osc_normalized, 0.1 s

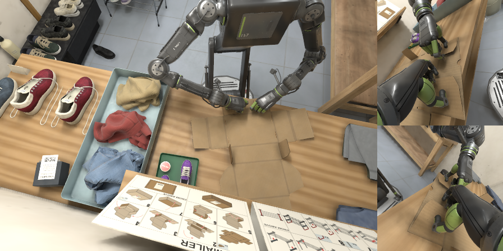R 324 -57 9, 0 15 -99, -4 99 15, 27, tips 16 18 106, 16 76 107, 6 44 74, -10 41 66, -21 39 60. L 329 58 9, 5 -11 -99, -44 89 -12, 27, tips 16 -18 106, 16 -77 107, 6 -43 75, -10 -40 66, -22 -39 60. Base. Camera 803 -332 1078, -34 1 -94, 6 100 -1

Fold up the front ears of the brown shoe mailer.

[0.001, -0.009, 0.082, 0.000, 0.000, 0.000, 0.42, 0.000, 0.000, 0.000, 0.000, 0.000, 0.000, 0.000, 0.000, 0.000, 0.000, 0.000, 0.000, 0.000, 0.000, 0.000, 0.001, 0.013, 0.084, 0.000, 0.000, 0.000, 0.43, 0.000, 0.000, 0.000, 0.000, 0.000, 0.000, 0.000, 0.000, 0.000, 0.000, 0.000, 0.000, 0.000, 0.000, 0.000, 0.000, 0.000, 0.000]
